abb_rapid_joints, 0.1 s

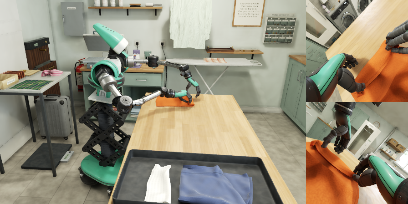R joints 56 42 -59 103 4 -40 59, 653 -91 179, 58 17 -80, 76 24 60, 1, tips 17 41 123, 20 57 126, 4 56 126, -13 51 121, -28 53 109. L joints 98 18 -90 58 79 -61 29, 681 47 185, -14 -3 -99, -96 26 12, 65, tips 15 -7 124, 21 -87 125, 4 -86 125, -12 -87 122, -27 -89 109. Torso joints 219. Base. Camera 605 -1904 879, -11 92 -37, 99 12 0
T_ROB_R: MoveAbsJ [56.5,42.3,-59.3,102.5,4.1,-39.6,58.9], vmax, fine, tool0;
T_ROB_R: g_MoveTo 0.6;
T_ROB_R: Set_thumb [16.8,41.0,122.9];
T_ROB_R: Set_index [20.2,57.5,125.6];
T_ROB_R: Set_middle [3.8,55.6,125.7];
T_ROB_R: Set_ring [-12.7,50.7,121.2];
T_ROB_R: Set_little [-27.5,52.7,109.0];
T_ROB_L: MoveAbsJ [97.6,18.1,-89.9,58.1,78.7,-60.6,28.8], vmax, fine, tool0;
T_ROB_L: g_MoveTo 65.1;
T_ROB_L: Set_thumb [14.9,-6.6,124.2];
T_ROB_L: Set_index [21.0,-86.8,125.1];
T_ROB_L: Set_middle [3.8,-86.4,125.3];
T_ROB_L: Set_ring [-12.4,-87.2,121.8];
T_ROB_L: Set_little [-27.3,-89.4,109.0];
Set_torso [218.9];
Set_base [0.0,0.0,0.0];

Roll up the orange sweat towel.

T_ROB_R: MoveAbsJ [56.5,42.4,-59.3,102.6,4.1,-39.6,58.9], vmax, fine, tool0;
T_ROB_R: g_MoveTo 0.0;
T_ROB_R: Set_thumb [16.4,53.5,118.2];
T_ROB_R: Set_index [20.0,48.5,122.4];
T_ROB_R: Set_middle [4.6,50.3,123.1];
T_ROB_R: Set_ring [-12.6,51.2,122.0];
T_ROB_L: MoveAbsJ [96.6,16.4,-89.7,54.9,79.3,-60.8,27.1], vmax, fine, tool0;
T_ROB_L: g_MoveTo 65.3;
T_ROB_L: Set_thumb [15.1,-7.2,124.2];
T_ROB_L: Set_index [20.9,-87.0,125.1];
T_ROB_L: Set_middle [3.8,-86.6,125.3];
T_ROB_L: Set_ring [-12.3,-87.4,121.8];
T_ROB_L: Set_little [-27.3,-89.4,108.6];
Set_base [0.2,-0.1,0.0];
